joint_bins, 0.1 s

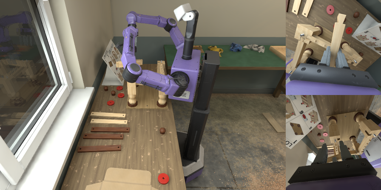R joints 138 41 62 81 110 114 73, 491 -166 342, -13 41 -90, -95 -31 0, 40. L joints 113 26 100 95 -17 -138 -20, 441 56 300, 5 2 -100, 57 -82 2, 21. Torso joints 686. Base. Camera 14 1183 897, 22 -77 -60, -96 -28 0

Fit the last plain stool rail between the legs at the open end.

128 128 128 128 128 128 128 109 127 116 130 124 127 130 127 21 128 128 128 128
